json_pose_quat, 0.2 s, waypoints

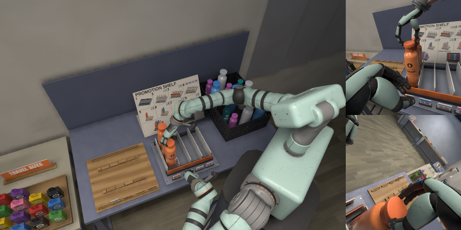R 481 49 257, 0 0 -100, 27 96 0, 38, tips 13 13 105, 21 64 105, 5 62 105. L 291 108 225, 8 -57 -82, -99 -16 1, 13, tips 13 -27 104, 20 -52 106, 6 -52 105. Base. Camera 48 576 1348, 38 -49 -79, -80 -60 -1
{"right": {"position": [0.481, 0.049, 0.257], "rotation": [0.002, -0.134, -0.991, -0.001], "gripper": 0.038, "thumb": [0.013, 0.013, 0.105], "index": [0.021, 0.064, 0.105], "middle": [0.005, 0.062, 0.105]}, "left": {"position": [0.291, 0.108, 0.225], "rotation": [0.200, 0.726, -0.617, 0.228], "gripper": 0.013, "thumb": [0.013, -0.027, 0.104], "index": [0.020, -0.052, 0.106], "middle": [0.006, -0.052, 0.105]}, "base": [0.000, 0.000, 0.000]}

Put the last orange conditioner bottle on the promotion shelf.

{"right": {"position": [0.481, 0.048, 0.242], "rotation": [0.001, -0.134, -0.991, -0.001], "gripper": 0.023, "thumb": [0.014, 0.034, 0.100], "index": [0.019, 0.052, 0.103], "middle": [0.005, 0.053, 0.102]}, "left": {"position": [0.290, 0.108, 0.226], "gripper": 0.012}}
